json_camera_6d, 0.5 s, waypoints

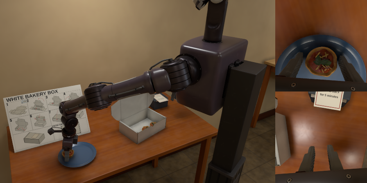R 241 43 1553, -17 80 58, 74 -29 61, 25. L -368 329 1242, -16 89 42, -13 -44 89, 74. Base. Camera 876, 2 -90 -44
{"right": {"position": [0.241, 0.043, 1.553], "rotation": [-0.655, -0.532, 0.536, 0.736, -0.290, 0.611], "gripper": 0.025}, "left": {"position": [-0.368, 0.329, 1.242], "rotation": [-0.978, -0.090, -0.189, -0.131, -0.441, 0.888], "gripper": 0.074}, "base": [0.000, 0.000, 0.000]}

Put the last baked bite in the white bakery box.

{"right": {"position": [0.241, 0.043, 1.553], "rotation": [-0.650, -0.540, 0.534, 0.739, -0.284, 0.611], "gripper": 0.025}, "left": {"position": [-0.368, 0.331, 1.243], "rotation": [-0.978, -0.091, -0.188, -0.129, -0.442, 0.888], "gripper": 0.046}, "base": [0.000, 0.000, -0.001]}
